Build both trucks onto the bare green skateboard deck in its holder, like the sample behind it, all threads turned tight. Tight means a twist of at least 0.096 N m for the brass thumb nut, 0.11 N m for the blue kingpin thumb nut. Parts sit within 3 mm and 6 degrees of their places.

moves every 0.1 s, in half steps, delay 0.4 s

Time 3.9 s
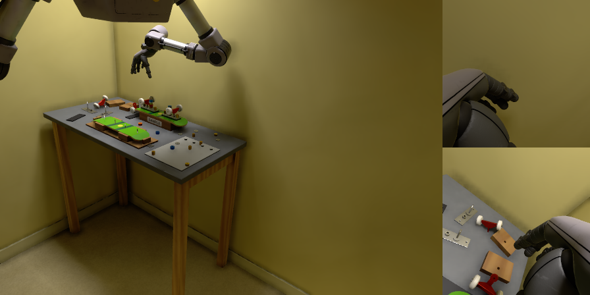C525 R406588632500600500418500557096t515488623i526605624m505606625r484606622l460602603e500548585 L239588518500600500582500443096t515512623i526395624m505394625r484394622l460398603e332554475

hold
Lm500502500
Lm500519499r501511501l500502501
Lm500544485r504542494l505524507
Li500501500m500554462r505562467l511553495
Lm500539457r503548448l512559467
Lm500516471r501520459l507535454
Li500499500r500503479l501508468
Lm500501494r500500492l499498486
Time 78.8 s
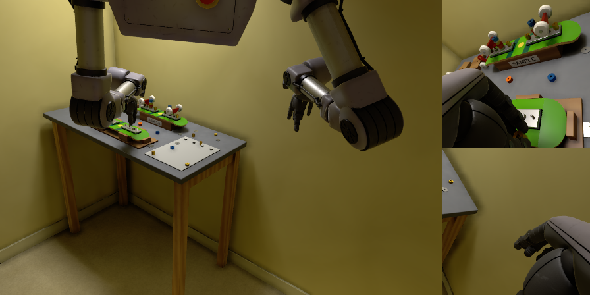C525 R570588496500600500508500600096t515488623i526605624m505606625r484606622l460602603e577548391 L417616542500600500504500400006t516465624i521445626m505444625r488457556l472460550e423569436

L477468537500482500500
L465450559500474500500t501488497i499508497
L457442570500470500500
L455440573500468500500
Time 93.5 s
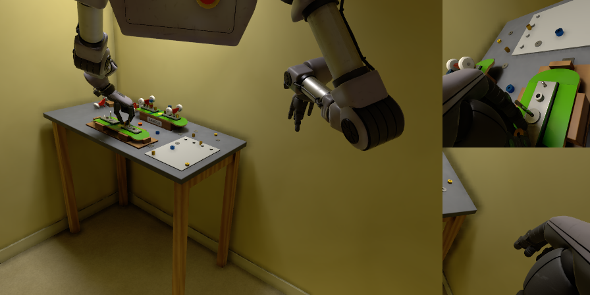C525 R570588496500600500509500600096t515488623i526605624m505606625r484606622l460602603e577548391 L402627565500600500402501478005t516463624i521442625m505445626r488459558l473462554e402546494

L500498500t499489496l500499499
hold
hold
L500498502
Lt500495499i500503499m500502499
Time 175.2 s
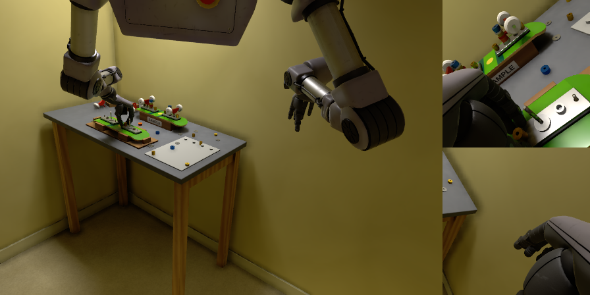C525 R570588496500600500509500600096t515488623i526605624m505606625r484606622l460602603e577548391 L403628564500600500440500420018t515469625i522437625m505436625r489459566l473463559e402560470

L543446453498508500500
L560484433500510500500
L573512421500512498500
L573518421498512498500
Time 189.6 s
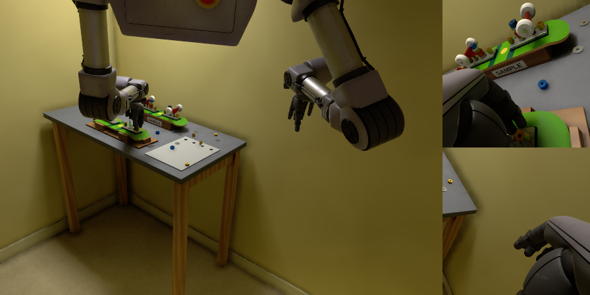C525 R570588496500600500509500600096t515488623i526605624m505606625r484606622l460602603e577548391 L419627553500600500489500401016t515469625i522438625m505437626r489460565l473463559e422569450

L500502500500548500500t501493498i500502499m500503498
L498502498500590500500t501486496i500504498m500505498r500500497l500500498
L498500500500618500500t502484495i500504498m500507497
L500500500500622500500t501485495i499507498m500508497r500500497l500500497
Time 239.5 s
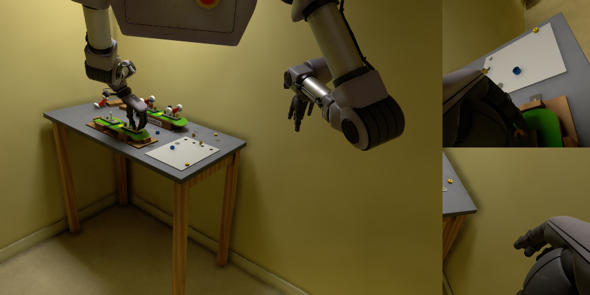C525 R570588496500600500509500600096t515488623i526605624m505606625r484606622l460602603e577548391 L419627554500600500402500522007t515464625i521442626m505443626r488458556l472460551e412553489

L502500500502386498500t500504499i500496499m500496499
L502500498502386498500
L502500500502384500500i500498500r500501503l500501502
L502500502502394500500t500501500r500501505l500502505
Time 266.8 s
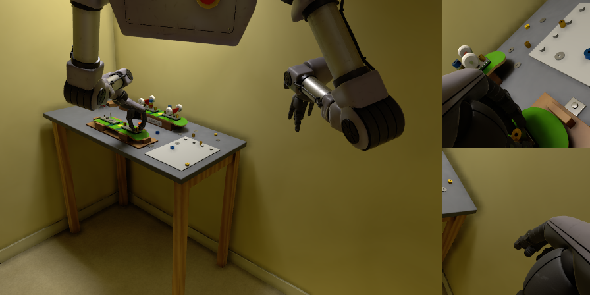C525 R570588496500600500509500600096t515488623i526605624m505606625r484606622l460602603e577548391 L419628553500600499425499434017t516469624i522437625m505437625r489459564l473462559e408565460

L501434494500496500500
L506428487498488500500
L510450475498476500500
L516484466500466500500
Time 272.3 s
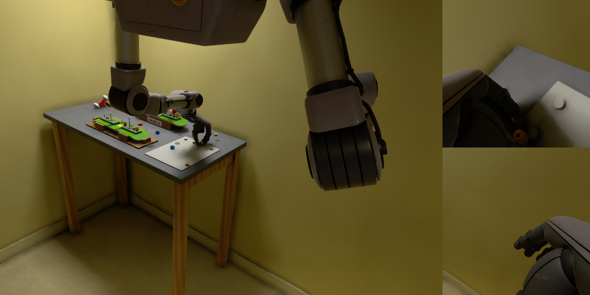C525 R593588444500600500556500583096t515488623i526605624m505606625r484606622l460602603e548548349 L488638552500600500423500436021t515471624i522435625m505436625r489460566l473462559e437569467

Lt500497500i500504500m500505500
Lt500501500i500504500m500501499
Li500505500m500500499
Lt500495499i500501500m500503499
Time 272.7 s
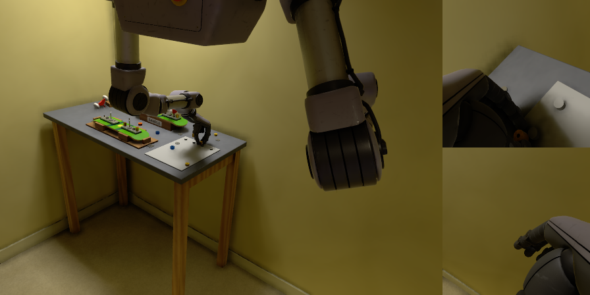C525 R593588444500600500556500583096t515488623i526605624m505606625r484606622l460602603e548548349 L488638552500600500423500436010t515466624i522441625m505442626r489460566l473462559e437569467

Lt501488496i500502498m500506498r500500498l500500498
Lt501485496i500503498m500507498r500500497
Lt501487496i500505498m500507497r500500497l500500497
Lt501489497r500500497
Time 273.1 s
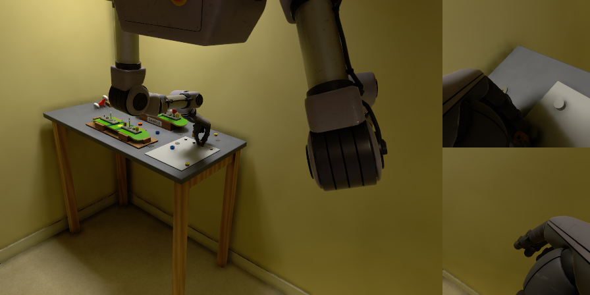C525 R593588444500600500556500583096t515488623i526605624m505606625r484606622l460602603e548548349 L488638552500600500423500436008t515468624i521445626m505444625r489460566l473462559e437569467

Lr500500497l500500498
Lr500500497l500500498
hold
L500496500r500499497l500499498
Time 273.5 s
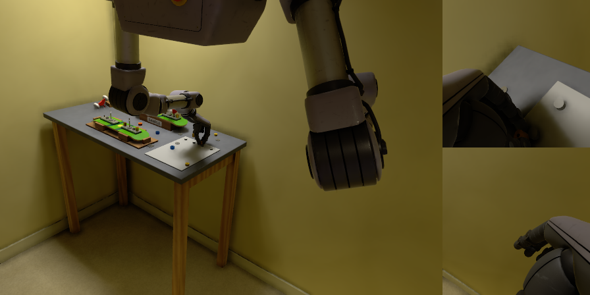C525 R593588444500600500556500583096t515488623i526605624m505606625r484606622l460602603e548548349 L488638552500600500423500436005t515464624i521443625m505445626r489460563l473462556e437569467

L500474500
L497448499500496500500r500499498l500499498
L485428493500484500500
L469424483500470500500r500499499l500499498
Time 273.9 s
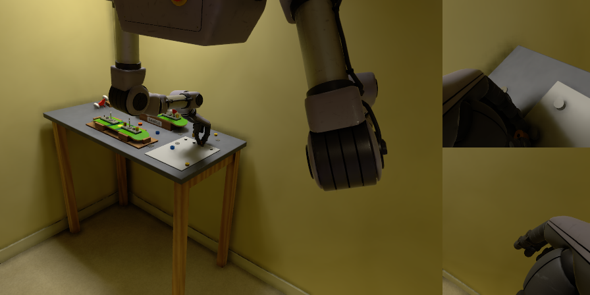C525 R593588444500600500556500583096t515488623i526605624m505606625r484606622l460602603e548548349 L488638552500600500423500436005t515465624i521444625m505445626r489460559l473462554e437569467

L454436476500456500500t501487496i500506498m500508496r500499499
L444454473500446500500t501486495i499507497m500509495r500499499
L443468471500446500500t501484495i499508497m500510495
L451474475500452500500
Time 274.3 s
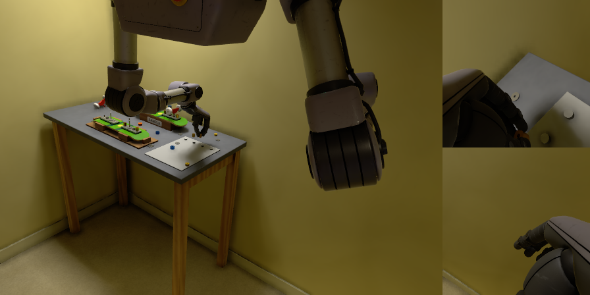C525 R593588444500600500556500583096t515488623i526605624m505606625r484606622l460602603e548548349 L485625551500600500431500428005t515465624i521444625m505445626r488458557l472461552e434569462

L472484486500472500500
L490494495
hold
hold
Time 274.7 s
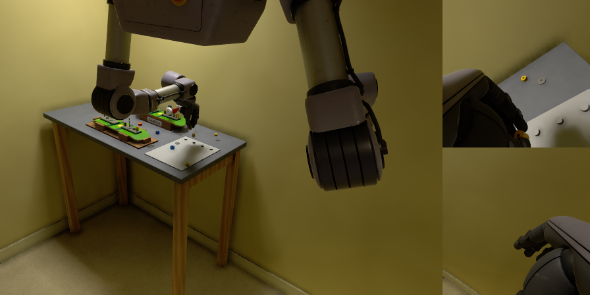C525 R593588444500600500556500583096t515488623i526605624m505606625r484606622l460602603e548548349 L474617545500600500460500408005t515464624i521444625m505445625r488457556l472460551e430567450

hold
hold
B500503500
B499510500
B497522500
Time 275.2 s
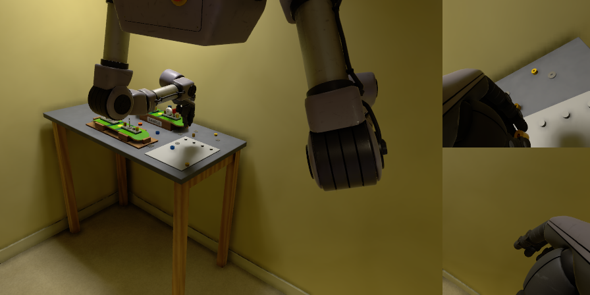C525 R593588444500600500556500583096t515488623i526605624m505606625r484606622l460602603e548548349 L473616545500600500464500407005t515464624i521444625m505445625r488457556l472460551e430567449

B496534499
B495545499
B494553499
B493561499
B492566499
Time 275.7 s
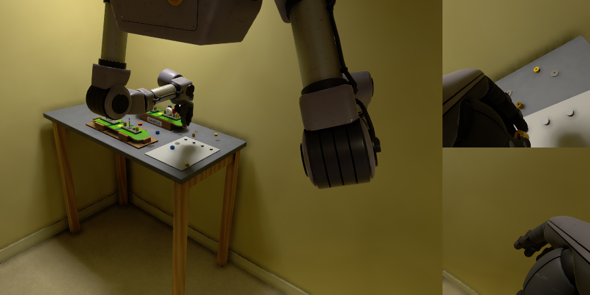C525 R590587446500600500556500583096t515488623i526605624m505606625r484606622l460602603e544548351 L470616546500600500464500407005t515464624i521444625m505445625r488457556l472460551e426567450

B492569498
B492570498
B492568498
B492564499
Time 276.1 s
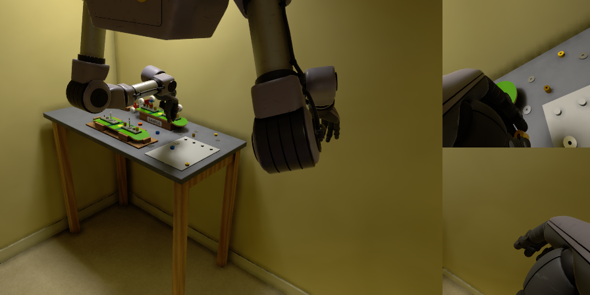C525 R571588455500600500556500583096t515488623i526605624m505606625r484606622l460602603e526548360 L451616556500600500464500407005t515464624i521444625m505445625r488457556l472460551e408567460

B493558499
B494551499
B495542499
B496532500
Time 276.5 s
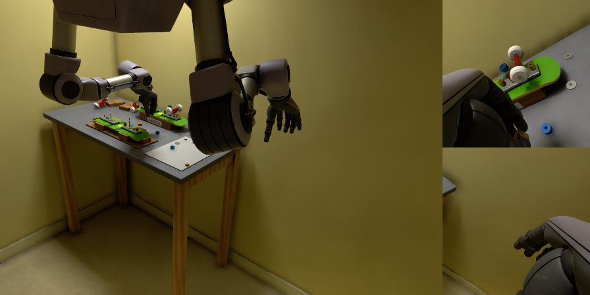C525 R545588468500600500557500582096t515488623i526605624m505606625r484606622l460602603e500548373 L426616570500600500464500407005t515464624i521444625m505445625r488457556l472460551e383567474

B498520500
hold
L504502499500498500500
hold
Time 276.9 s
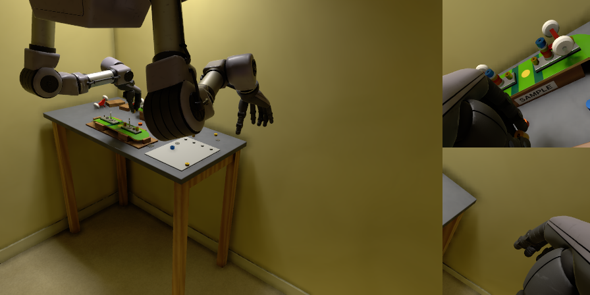C525 R526588478500600500557500582096t515488623i526605624m505606625r484606622l460602603e480548383 L408616580500600500463500407005t515464624i521444625m505445625r488457556l472460551e363567484

L500500500
hold
hold
L497498499500498500500
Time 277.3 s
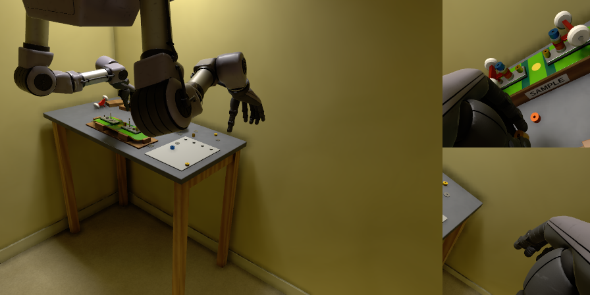C525 R522588480500600500557500582096t515488623i526605624m505606625r484606622l460602603e476548386 L403616582500600500464500407005t515464624i521444625m505445625r488457556l472460551e359567486

L487490494500488500500
L473478489500474500500
L457466481500460500500
L447462477500450500500
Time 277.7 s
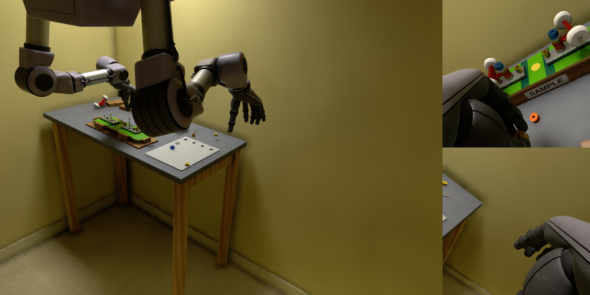C525 R522588480500600500557500582096t515488623i526605624m505606625r484606622l460602603e476548385 L403616582500600500464500407005t515464624i521444625m505445625r488457556l472460551e359567486

L444468474500446500500
L449486476500450500500
L467530486501468502500
L485572495499486503500t500485495i500507498m500510495
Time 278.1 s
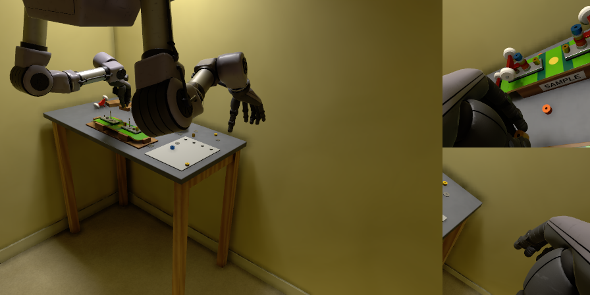C525 R522588480500600500557500582096t515488623i526605624m505606625r484606622l460602603e476548385 L395610579500600500489500401005t515464624i521444625m505445625r488457556l472460551e358565480

L497584499
L500564500500500500500
L500536500
hold
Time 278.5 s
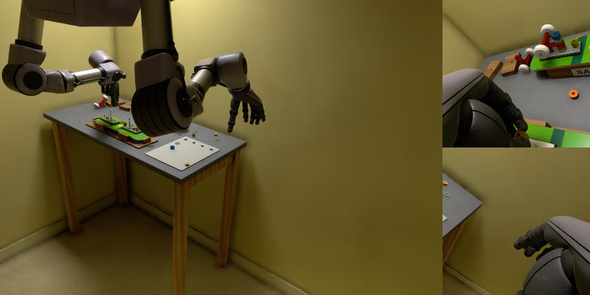C525 R522588480500600500557500582096t515488623i526605624m505606625r484606622l460602603e476548385 L388615575500600500513500401005t515464624i521444625m505445625r488457556l472460551e357564477

L500502500
hold
hold
L500504500
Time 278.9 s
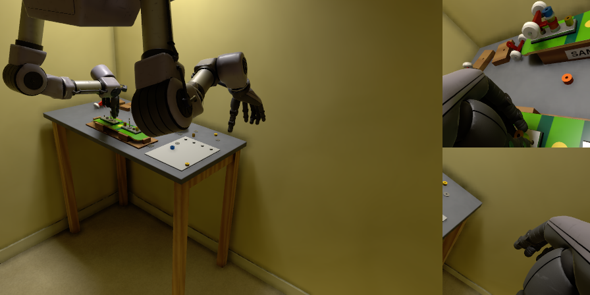C525 R522588480500600500557500582096t515488623i526605624m505606625r484606622l460602603e476548385 L388624575500600500513500401005t515464624i521444625m505445625r488457556l472460551e356564478

L501508502
L501508502
L501508502
L500508500
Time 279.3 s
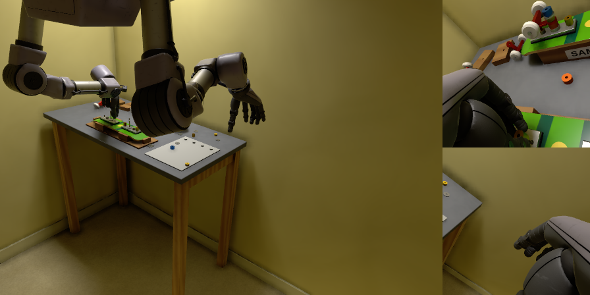C525 R522588480500600500557500582096t515488623i526605624m505606625r484606622l460602603e476548385 L388624575500600500513500401005t515464624i521444625m505445625r488457556l472460551e356564478

L500508500
L500506500
L500506500
L500504500
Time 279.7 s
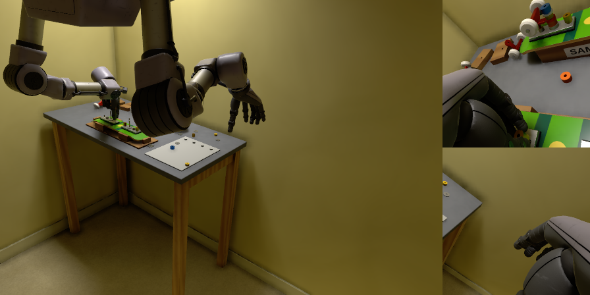C525 R522588480500600500557500582096t515488623i526605624m505606625r484606622l460602603e476548385 L388626575500600500513500401005t515464624i521444625m505445625r488457556l472460551e356564479

hold
hold
L500502500500550500500
L499502498500598500500
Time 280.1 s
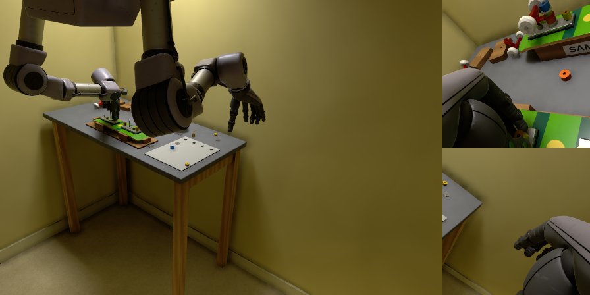C525 R522588480500600500557500582096t515488623i526605624m505606625r484606622l460602603e476548385 L388627575500600500513500401005t515465624i521444625m505446625r488457556l472460551e356564479

L497502497500624500500
L497502499499628498500
L497502499499628498500
L496502499499628498500
L496502499500628500500
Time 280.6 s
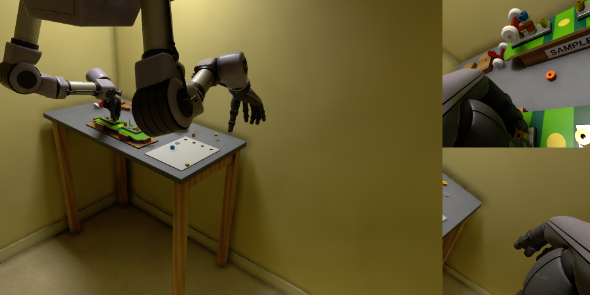C525 R522588480500600500557500582096t515488623i526605624m505606625r484606622l460602603e476548385 L388627575500600500482500402005t515465624i521444625m505446625r488457556l472460551e349563480

L496502499497622499500
L498500501497580499500
hold
L499502498499506498500
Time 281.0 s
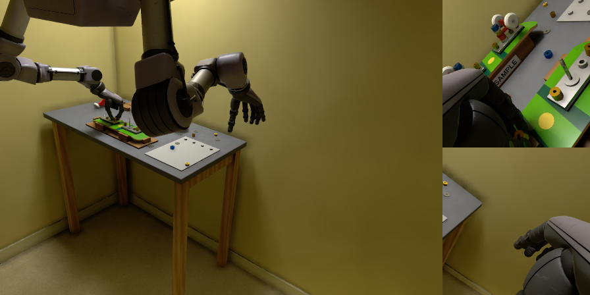C525 R522588480500600500557500582096t515488623i526605624m505606625r484606622l460602603e476548385 L388627575500600500408500462005t515465624i521444625m505446625r488457556l472460551e324555505

hold
hold
Lt500489496i500504498m500507496
L499502498501492502500t500496499i500501499m500502499
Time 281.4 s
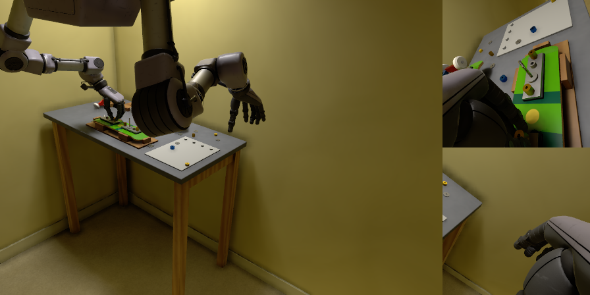C525 R522588480500600500557500582096t515488623i526605624m505606625r484606622l460602603e476548385 L388627575500600500400500507005t515465624i521444625m505446625r488457556l472460551e324555514

L499502498503450503500t500501500i500499500m500499500
L501502497505406502500
L501500497507386502500t500501500
L504498499510382503500t500501500i500499500m500500499
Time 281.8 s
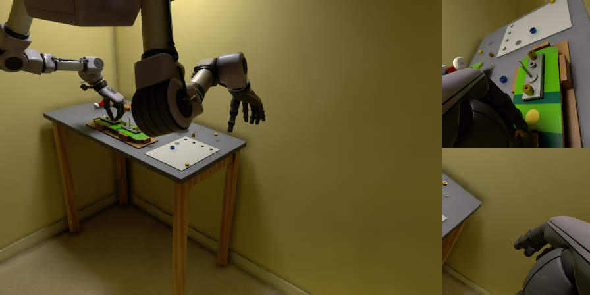C525 R522588480500600500557500582096t515488623i526605624m505606625r484606622l460602603e476548385 L388627575501600500400501507005t515465624i521444625m505446625r488457556l472460551e324555514

L503498501508386505500t500503500i500497500m500498499
L503498501507382508500t500504500i500496500m500497499
L505498502505382509500t500503500
L506498504506376511500t501500500i500499500m500499500
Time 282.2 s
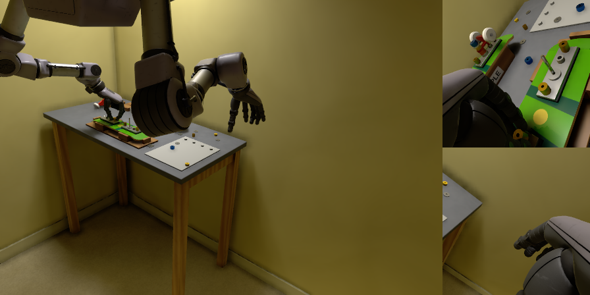C525 R522588480500600500557500582096t515488623i526605624m505606625r484606622l460602603e476548385 L388628575498600502410499456009t515466625i521442625m505443626r488457556l472460551e326557499

L506496504505404509500t500499500r500500501l500500501
L503496503504452505500m500498501r500501505l500501504
Ll501502505
Lr500501505l501502506
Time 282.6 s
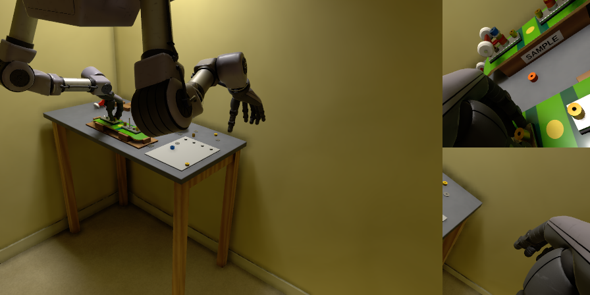C525 R522588480500600500557500582096t515488623i526605624m505606625r484606622l460602603e476548386 L388627575491600500481499402016t515470625i522438626m505440625r488457556l472460551e356564479

Lt500499500i500501500m500501500r500502506l500501505
Lt500495500i500504500m500504500
Lt500494500i499505500m500506500
L501500502500502500500t500494500i499506500m500506500
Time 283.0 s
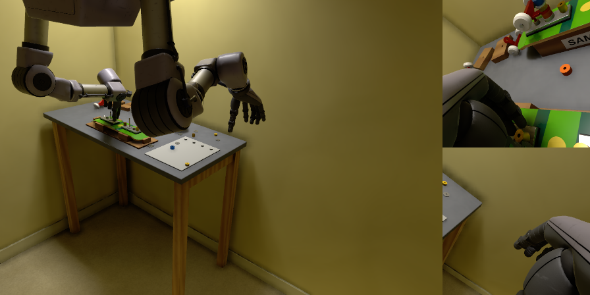C525 R522588480500600500557500582096t515488623i526605624m505606625r484606622l460602603e476548385 L388627575488599499513500401016t515469625i522438625m505438625r488458560l473461554e362565479

Lt500500499m500503500
L500500500498532501500t501493497i500503498m500503498
L499502496498580501500t502486495i500505497m500505496r500500497l500500498
L496500495500614500500t502481494i500506497m500507496
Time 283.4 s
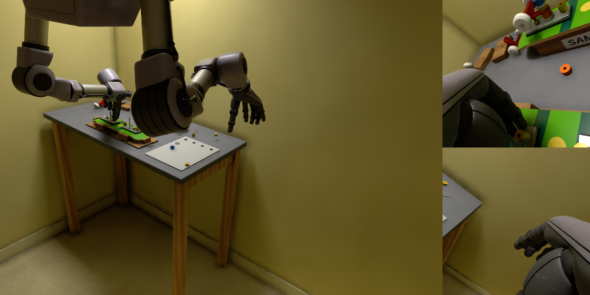C525 R522588480500600500557500582096t515488623i526605624m505606625r484606622l460602603e476548385 L388627575488599499513500401009t515466625i521442626m505442626r489460566l473462559e362565479

L496498495502624499500t501483495r500500497l500500497
L497498497502628499500t500485495i499508497r500500497
L496500499499628498500l500500498
L496500501499624498500r500500497l500500498
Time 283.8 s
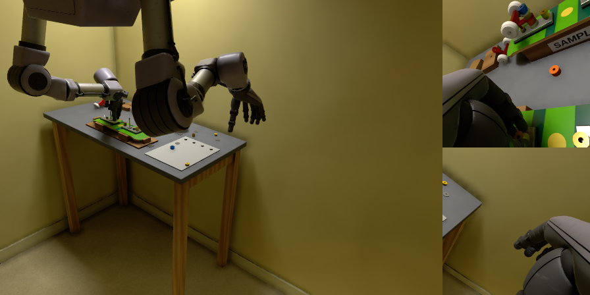C525 R522588480500600500557500582096t515488623i526605624m505606625r484606622l460602603e476548385 L389627575488599501488499401007t516465624i521443625m505444625r489460565l473462559e356564479

L496498501497628499500
L498498501499596498500t499486495r500499497l500499498
L499498503499550496500
L500500500r500499498l500499498
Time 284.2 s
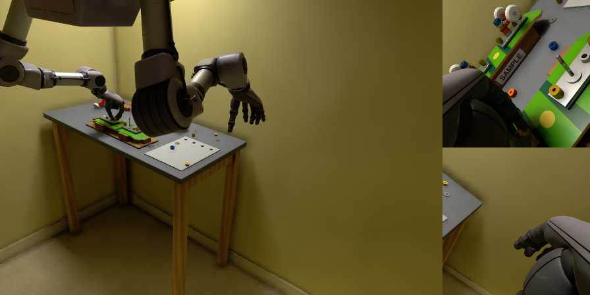C525 R522588480500600500557500582096t515488623i526605624m505606625r484606622l460602603e476548385 L388627575494599511411499455005t516463624i521443625m505443625r489460561l473462555e327557496

hold
Lm500506497r500499499l500499498
Lt499493498i500504499m500503499l500500499
L503498501500498500500t500501500i500499500m500501500r500500501l500500501
